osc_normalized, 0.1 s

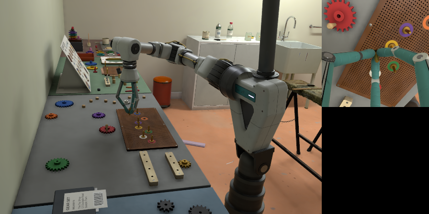R 404 -403 101, -2 0 -100, -99 13 2, 4, tips 0 -7 199, 8 5 200, -8 5 200. Base. Camera 741 794 625, -35 -86 -37, -93 36 6

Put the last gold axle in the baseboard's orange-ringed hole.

[-0.115, -0.100, -0.009, 0.000, 0.000, 0.000, 1.00, 0.000, 0.000, 0.000, 0.000, -0.006, -0.003, 0.006, -0.003, -0.003, 0.000, 0.000, 0.000]
